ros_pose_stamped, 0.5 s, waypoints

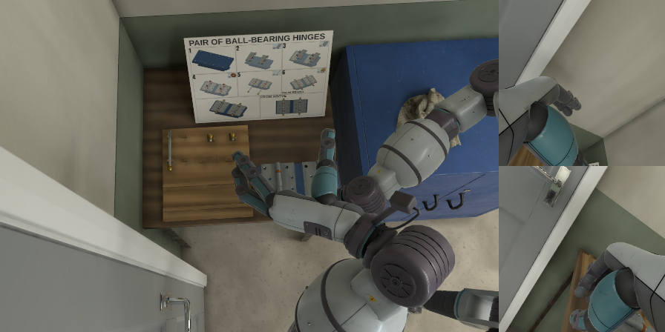R 558 -173 66, 32 10 -94, 90 28 33, 22, tips 22 37 154, 30 79 155, 6 79 154. L 616 -146 707, 43 -82 -37, -85 -51 15, 119, tips 21 14 152, 30 -130 154, 6 -130 154. Base. Camera 602 88 1385, 8 -27 -96, -96 -29 0
right_pose: {position: {x: 0.5584, y: -0.1730, z: 0.0658}, orientation: {x: 0.582, y: 0.795, z: 0.137, w: 0.098}}
right_gripper: {position: 0.0224}
right_thumb: {thumb_x: 0.0216, thumb_y: 0.0366, thumb_z: 0.1536}
right_index: {index_x: 0.0299, index_y: 0.0794, index_z: 0.1548}
right_middle: {middle_x: 0.0056, middle_y: 0.0794, middle_z: 0.1543}
left_pose: {position: {x: 0.6159, y: -0.1457, z: 0.7070}, orientation: {x: 0.739, y: -0.371, z: 0.457, w: 0.328}}
left_gripper: {position: 0.1190}
left_thumb: {thumb_x: 0.0215, thumb_y: 0.0135, thumb_z: 0.1519}
left_index: {index_x: 0.0299, index_y: -0.1296, index_z: 0.1536}
left_middle: {middle_x: 0.0058, middle_y: -0.1301, middle_z: 0.1545}
base: {forward: 0.0000, left: 0.0000, turn_left: 0.000}

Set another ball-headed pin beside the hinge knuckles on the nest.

right_pose: {position: {x: 0.6061, y: -0.1770, z: 0.1018}, orientation: {x: 0.577, y: 0.802, z: 0.128, w: 0.090}}
right_gripper: {position: 0.0207}
right_thumb: {thumb_x: 0.0218, thumb_y: 0.0367, thumb_z: 0.1536}
right_index: {index_x: 0.0299, index_y: 0.0784, index_z: 0.1548}
right_middle: {middle_x: 0.0054, middle_y: 0.0786, middle_z: 0.1544}
left_pose: {position: {x: 0.6160, y: -0.1460, z: 0.7070}, orientation: {x: 0.738, y: -0.371, z: 0.458, w: 0.328}}
left_thumb: {thumb_x: 0.0213, thumb_y: 0.0135, thumb_z: 0.1519}
left_middle: {middle_x: 0.0057, middle_y: -0.1300, middle_z: 0.1545}
base: {forward: 0.0000, left: -0.0001, turn_left: 0.000}
